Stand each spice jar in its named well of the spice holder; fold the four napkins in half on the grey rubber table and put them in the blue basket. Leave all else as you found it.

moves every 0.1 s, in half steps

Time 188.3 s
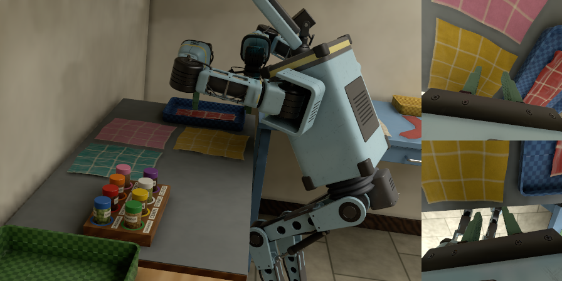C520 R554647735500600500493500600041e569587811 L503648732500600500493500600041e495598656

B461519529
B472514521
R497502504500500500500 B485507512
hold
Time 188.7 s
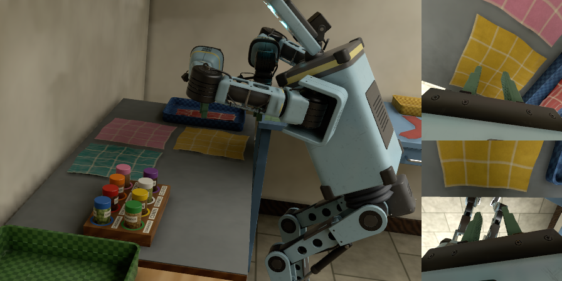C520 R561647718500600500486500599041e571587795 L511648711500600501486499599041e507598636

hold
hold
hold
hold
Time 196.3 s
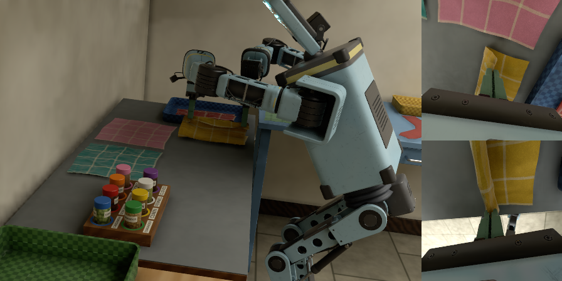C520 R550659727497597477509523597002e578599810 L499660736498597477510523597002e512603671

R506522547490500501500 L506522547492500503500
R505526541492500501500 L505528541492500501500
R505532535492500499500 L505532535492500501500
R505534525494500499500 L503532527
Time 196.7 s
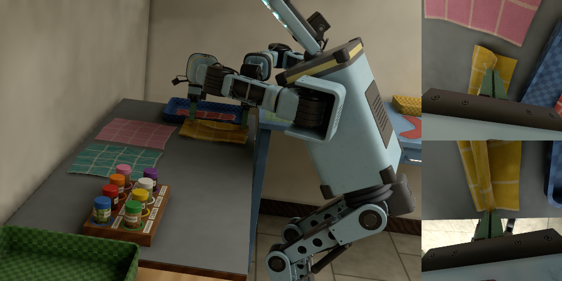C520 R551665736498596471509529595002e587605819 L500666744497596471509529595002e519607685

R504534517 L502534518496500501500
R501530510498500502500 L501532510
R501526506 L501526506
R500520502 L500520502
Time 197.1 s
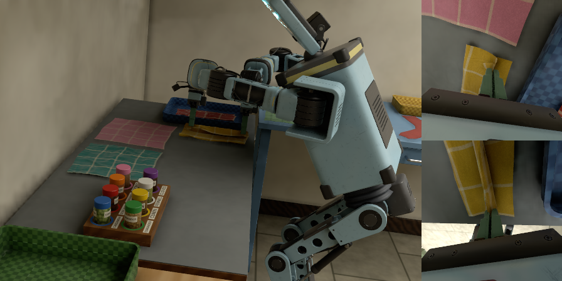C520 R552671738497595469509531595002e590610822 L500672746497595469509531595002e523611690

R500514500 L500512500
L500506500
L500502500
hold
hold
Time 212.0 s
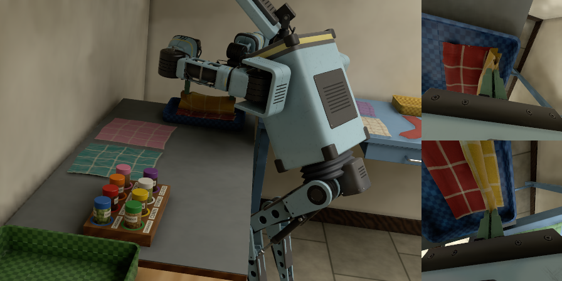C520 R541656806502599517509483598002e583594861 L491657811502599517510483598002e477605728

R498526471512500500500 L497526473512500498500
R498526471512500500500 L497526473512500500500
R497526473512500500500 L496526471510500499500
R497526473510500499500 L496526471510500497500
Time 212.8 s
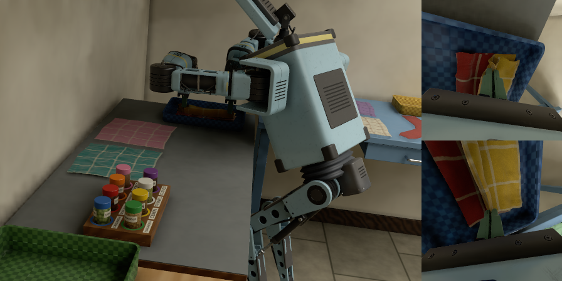C520 R540667795503595532509468594002e566597847 L490668800503595532509467594002e471614707

R498520482508500499500 L498520482508500499500
R498514486506500499500 L500516486506500499500
R499510492 L499510492504500499500
R501506496502500500500 L499506496
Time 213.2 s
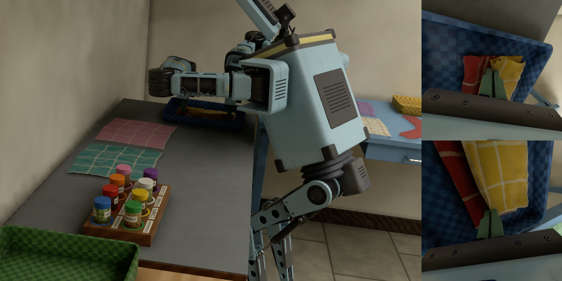C520 R540671791504593537509463593002e562599842 L490672796504593537509463592002e470617702

R500502498
hold
hold
R499498494486500502510 L499500494486500502510e500482518
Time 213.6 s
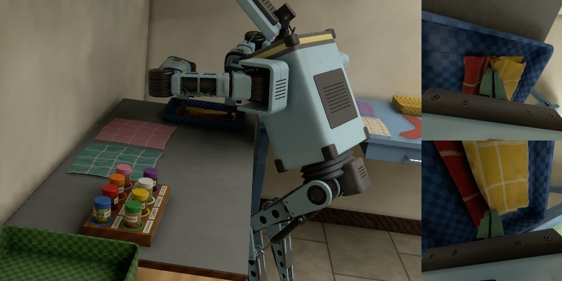C520 R540671791504593536509464593002e562599841 L490672796504593536509464593002e470617701

R498498486473500503518 L498498486473500505518
R500498486467500504500 L498494486467500504500
R500496484465500503512 L498496484465500503511
R498496484465500503500 L498498482465500503500
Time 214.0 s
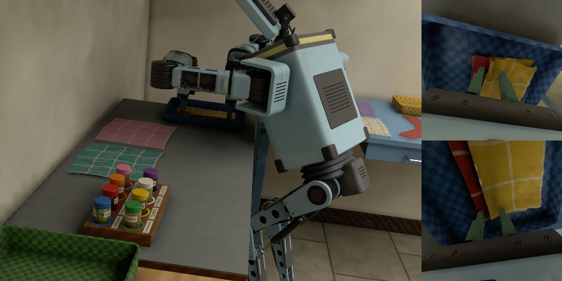C520 R540670788501599515510485598029e568603850 L490671793501599516510484598030e471612710

R498496484467500502500e533518537 L498494484467500504500
R499492490480500501500 L499490490480500501500
R501486496 L500484498
R500474498 L500474498
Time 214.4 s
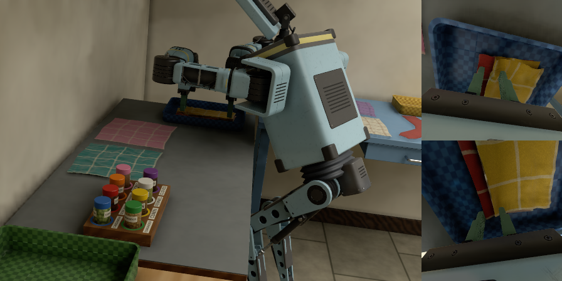C520 R539668786500600500510500600029e573605855 L489669791500600500510500600030e473609716

R498460498500500500503 L500462498
R503450496 L503452496
R507446493500500500504 L505446493500500500506
R512448485 L508446485
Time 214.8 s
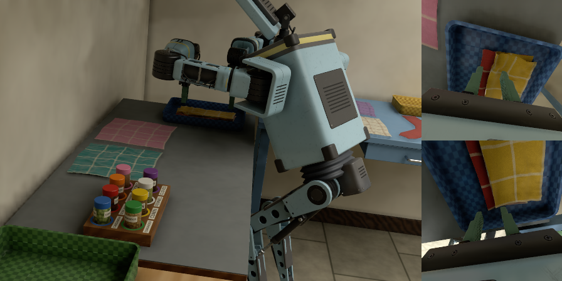C520 R540657785500600500510500600036e573600855 L490658790500600500510500600036e472604715

R513450480500500500503 L509450481500500502503
R513458481 L511458481
R512466485 L508466485
R507478491 L505478491
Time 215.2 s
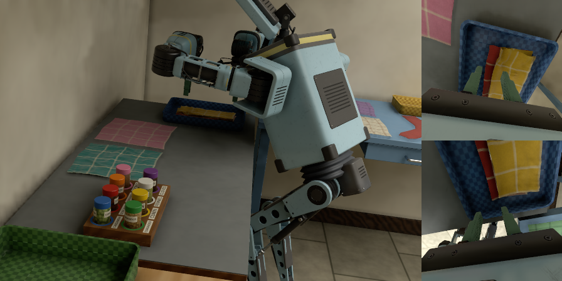C520 R543649781500600500510500600039e573594853 L492650786499600500510500600039e472600712

R503488494 L503488494
R502496498 L500494498
L500498500
R500500500
hold
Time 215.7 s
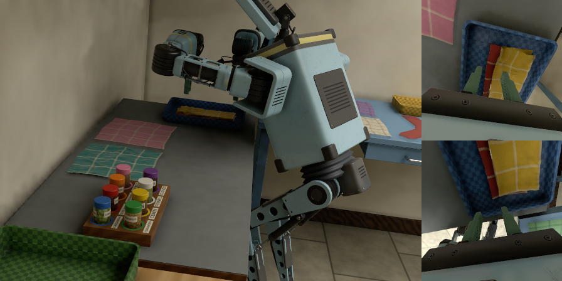C520 R543647781500600500510500600039e572593852 L492648786499600500510500600039e472599712

hold
hold
B500502502
B501506508
B502512517
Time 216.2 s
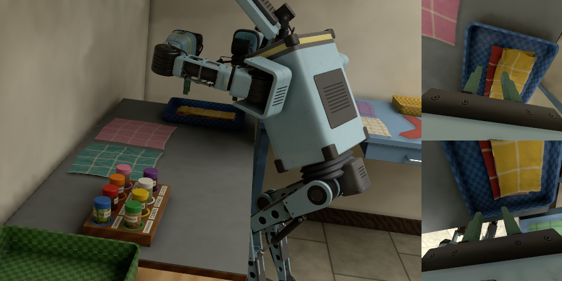C520 R542647779500600499508501600039e571593851 L491648783499600500508500600039e472599710

B503519526
B504525533
B505530539
B506533544
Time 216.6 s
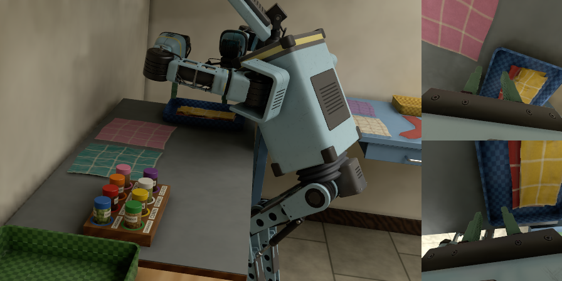C520 R529647763500600499497501600039e552593840 L478648762499600500498500600039e467599690

B506534546
B505535547
B505534545
B505531542
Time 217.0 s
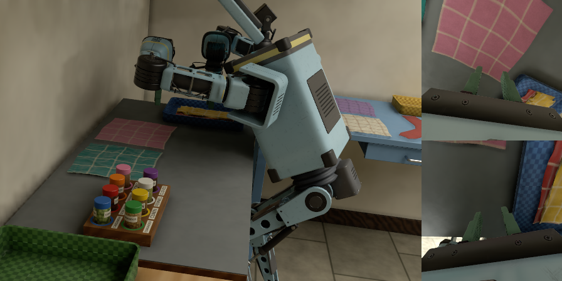C520 R515647741500600500484500599039e527593821 L464648733499600500484500599039e464599660

B504527537
B503523530
B503517522
B502510514
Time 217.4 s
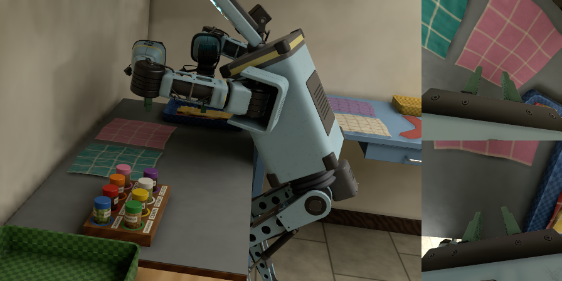C520 R508647727500600500476500597039e512593806 L458648715499600500476499597039e464599640

R500500502500500500500
hold
hold
hold
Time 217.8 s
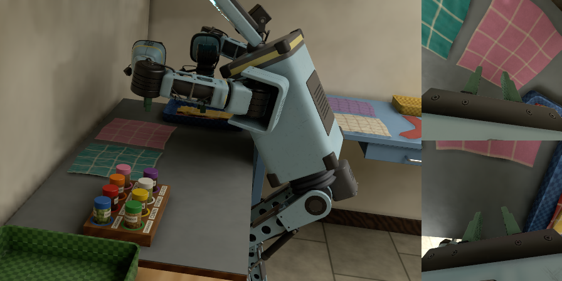C520 R508647727500600500475500597039e510593804 L458648715499600500476500597039e464599638

hold
R495502495500502500500 L494502499500502500500
R487506490500504500500 L488506498500504500500
R476512481500506500500 L474512495500506500500
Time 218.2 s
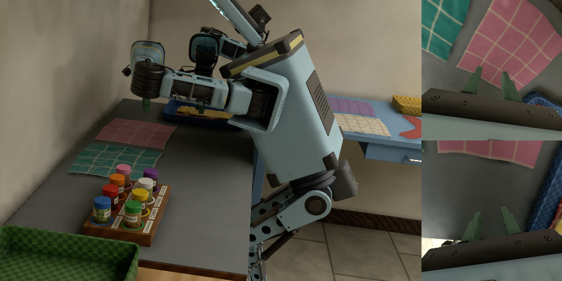C520 R506648726500600500477500597039e510594803 L456649714499600500478500597039e464599638

R465516471500510500500 L463518491500510500500
R456520464500512500500 L453522490500514500500
R451524461500514500500 L449522487500514500500
R449526459500514500500 L447524487500514500500
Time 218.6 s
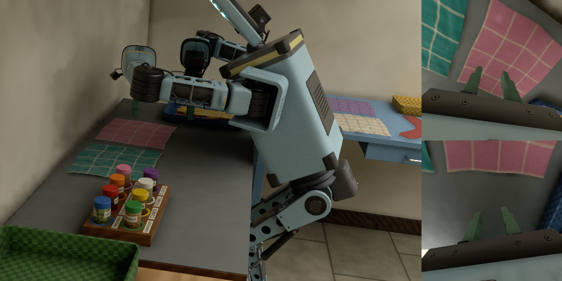C520 R496653718501600500486500599039e506596795 L446654712500600500487500599039e464602637

R447524459500514502500 L447524489500516500500
R447522459500514502500 L447524489500516500500
R449524459500516502500 L445524489500514500500
R449524459500516500500 L445524489500514500500
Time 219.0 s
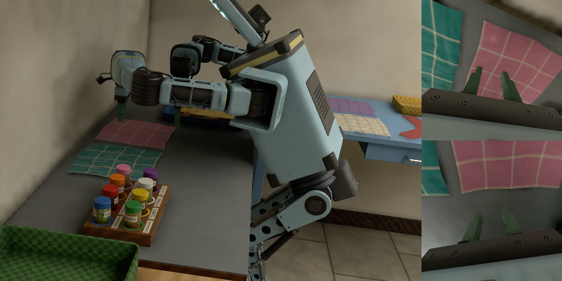C520 R485658709500600500498500600039e503600785 L434659709500600500498500600039e463606638

R449524459500514500500 L447526489498516500500
R451524461500516502500 L453526490498516502500
R454526464500516502500 L457526490500514502500
R464528471500510502500 L469528494
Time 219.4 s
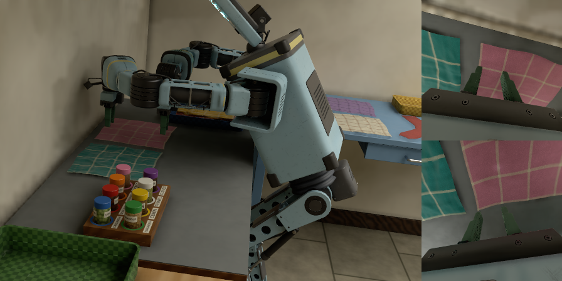C520 R474663701501600500509500600039e501604774 L424665707500600500509500600039e463609641

R476530481 L480530495
R487526492 L490524499
R494516499 L496514499
R500508500 L498506500
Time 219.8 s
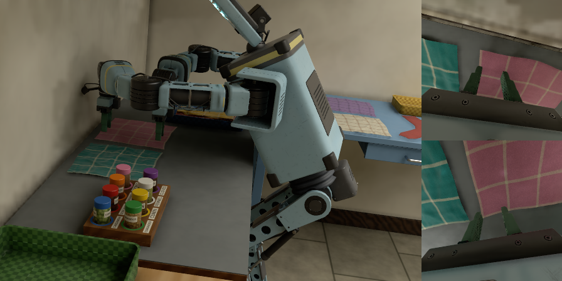C520 R472668699500600500509500600039e501607770 L422670707500600500509500600039e463611642

hold
hold
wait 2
R500514500 L500514500500502500500
R498528500 L498528500
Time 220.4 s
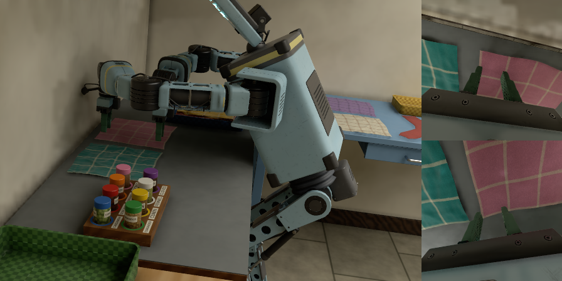C520 R472669699500600500509500600039e501608770 L422671707500600500510500600039e463612642

R498532500e500510498 L496534497
R500526500 L496528499
R500520500 L500520500
R500514500 L500514500
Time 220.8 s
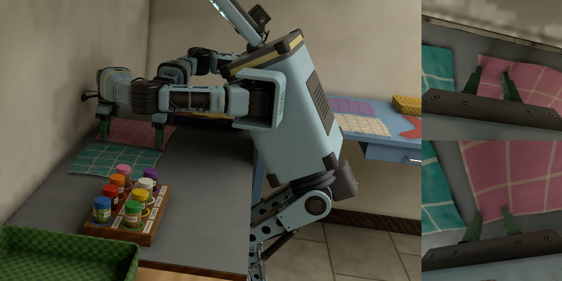C520 R472675699500600500509500600039e501610769 L422676706500600500510500599039e463615642

R500508500 L500508500
R500504500 L500504500
L500504500
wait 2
R499504504500500500495 L500504502500500500495
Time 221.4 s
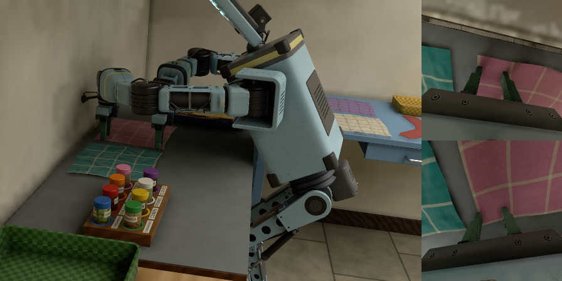C520 R472676699500600500509500600039e501610769 L422677706500600500510500599039e463615642

R501504508 L501504506
R501504510500500500495 L501504510500500500495
R500504512 L500504512
R500504512500500498495 L500504512500500498495
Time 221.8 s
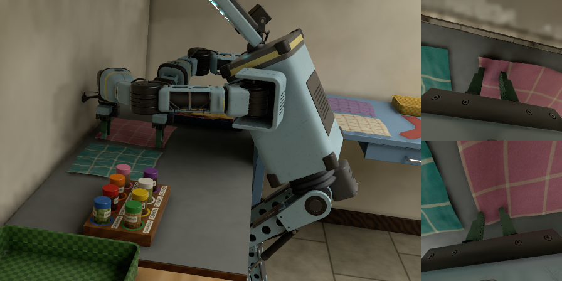C520 R472676700500600500509500600029e501610771 L422677707500600500510500600030e463615643

R500504514 L502504512
R500504512500500500495 L502504512500500500495
R500504512 L500504512
R501504510502500500495 L501504510500500500495
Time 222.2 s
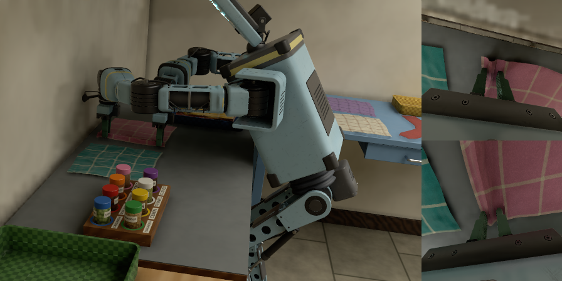C520 R472676702500600499509501600019e501610773 L422677710500600500510500600020e463615645

R501504510 L501504510
R501504506500500498495 L501504506500500500495
hold
R499504504500500500497 L500504502500500500497
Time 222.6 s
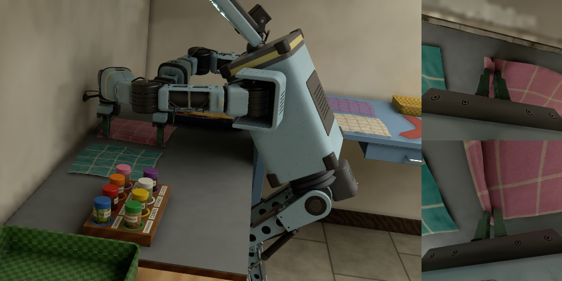C520 R472676703500600500509500600009e501610774 L422677711500600500510500600010e463615646

hold
R499504504502502500497 L501504504502500500497
R499498504 L501500504
R499492504 L499492504
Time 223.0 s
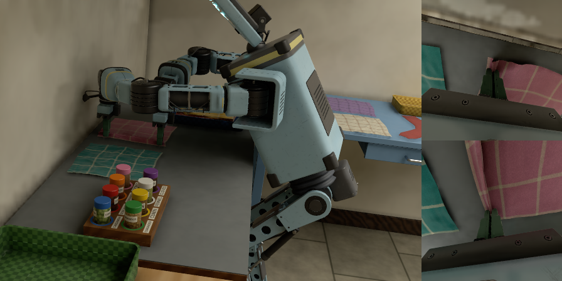C520 R472676703500600500510500600002e501610774 L422677711500600500510500600002e463615646

R499482504 L499482504
R501472504 L501472504498500502500
R503464510498500502505 L503464510497500504505
R502458518497500504500 L502458518497500504500
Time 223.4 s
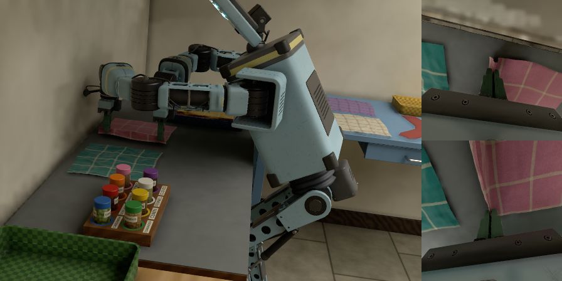C520 R472670705499600500510500600002e501607776 L422672712499600499510501600002e463613647

R503458527495498505500 L503458527497500506500e499470524
R506462533495498507500 L504462533495500507500
R507466541495500507500 L505466541495500509500
R506470547495500509500 L506470547495500509500
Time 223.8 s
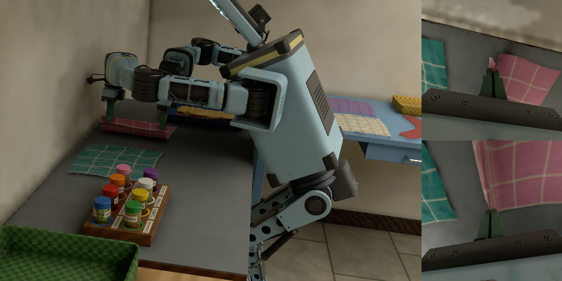C520 R473662712494600496509504599002e503602786 L423664719494600496510504599002e463607654

R505476551495500509500 L505474551494500511500
R507482553492500511500 L505482553492498513500
R507488555492500511500 L507488557492498513500
R506494559494498511500 L506492559494498513500
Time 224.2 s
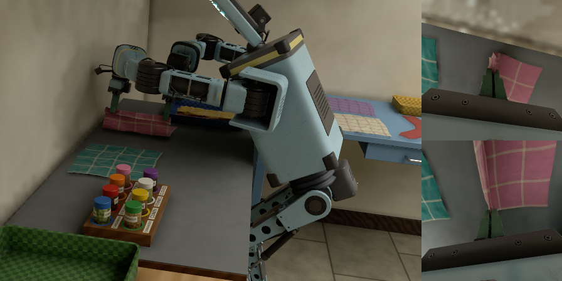C520 R475658723485599491508510599002e508600801 L424659731485598491508510599002e464604666

R508500558494498511500 L507500557494500513500
R509506556492498511500 L505506555494500513500
R507514551492498511500e536506561 L505512553494498511500
R508520547495498509500 L504518549494498511500
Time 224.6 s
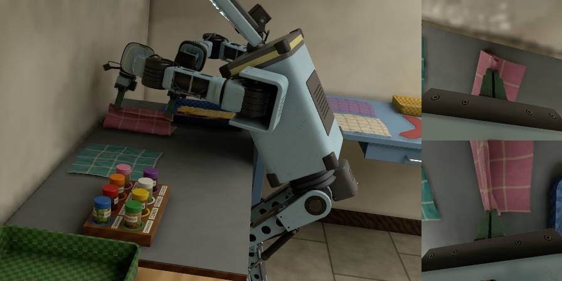C520 R476658734478597487506515599002e515601815 L425660741477597487507515599002e468604680

R507526541495498507500 L504524543496500512500
R505532537495498507500 L503532537497500510500
R504532529497500506500 L500534528497498508500
R503534521497500504500 L501534520497498506500
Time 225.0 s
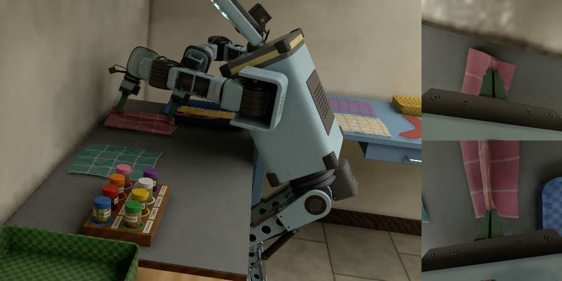C520 R477665744471594483504519598002e521606824 L426667751471594483504519598002e473607690

R502532512 L500532512
R503530504500500502500 L499528508
R502522500 L497522504
R502514500 L498514500
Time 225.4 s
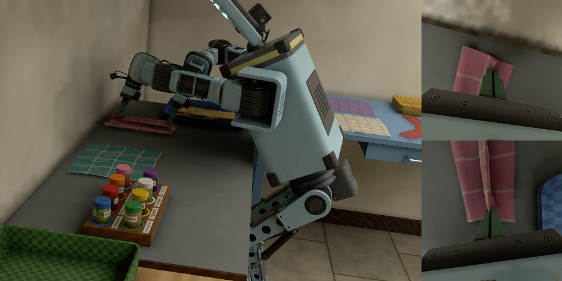C520 R477671745469594483504519598002e523609826 L427673753470594482503520598002e475611693

R502508500 L498508500
hold
hold
R501500504506500499510 L499500506506504501510
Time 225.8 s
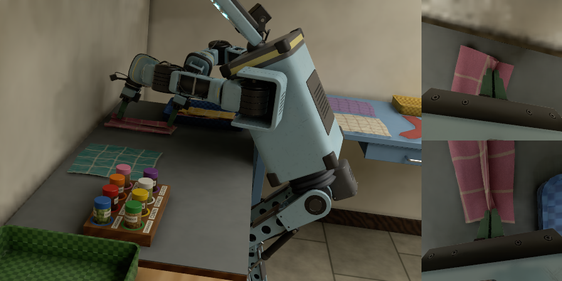C520 R477672746469594483504519598002e523610826 L427674753470594482503519598002e475612693

R503500510514502498519 L500500512514506500519
R502500514518506498500 L500500514518506498500
R500502514518506498512 L502502514519506496512
R500502516516506498500 L502502514516506498500
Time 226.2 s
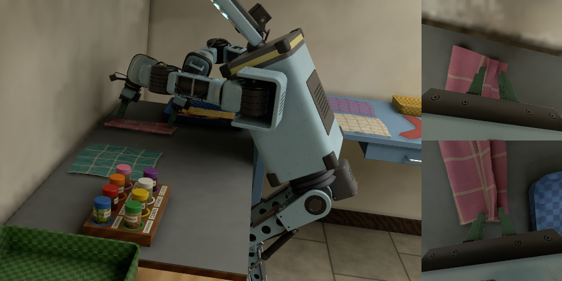C520 R478672748470595493507510599028e520608823 L427674755470595493507510599028e472612688

R500500514516506498500 L502500514516504498500
L503500510
R500500502504500499500 L502500502504502499500
hold
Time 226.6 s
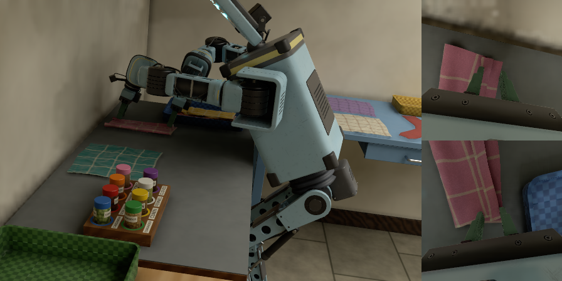C520 R478673750471596502509500600032e519606820 L427674758471596503510500600032e471612685

hold
R500494500 L500494500
R500486500 L500488500
R497476494 L499476496
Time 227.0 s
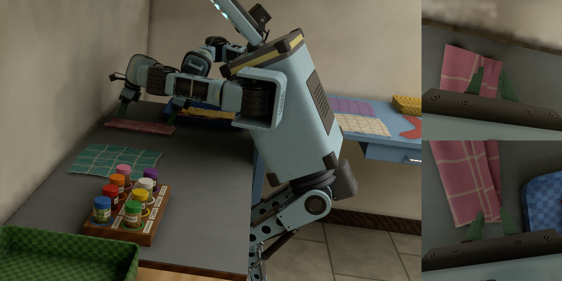C520 R478671750471596503509500600032e519605821 L427673758471596503510500599032e470611685

R496472485 L498470488
R497482477499500492500 L497480477499500492500
R498494471498500484500 L498494469498498484500
R495502465499500480500 L497502461497500479500
